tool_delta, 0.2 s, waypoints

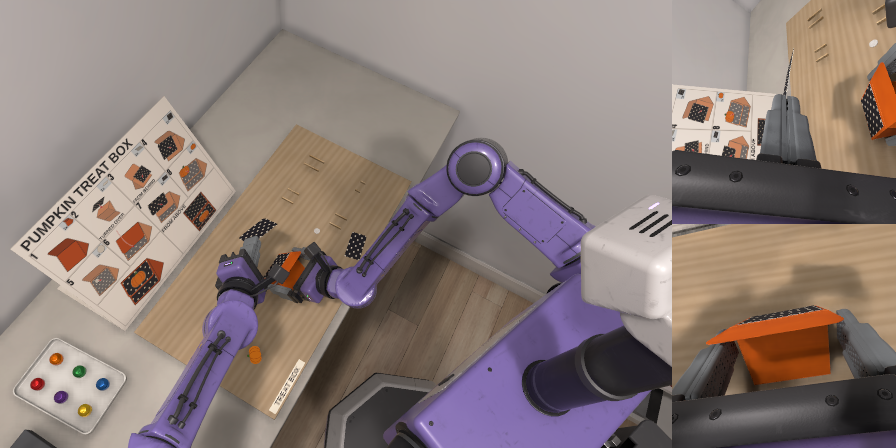R -32 1033 415, -69 60 40, 49 -1 87, 94. L -97 864 399, 7 43 90, 43 80 -41, 0. Base. Camera 1074, 7 88 46, 100 -8 0

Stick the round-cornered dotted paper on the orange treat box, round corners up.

R500500463500500500501 L496497482502511515500 B500500500
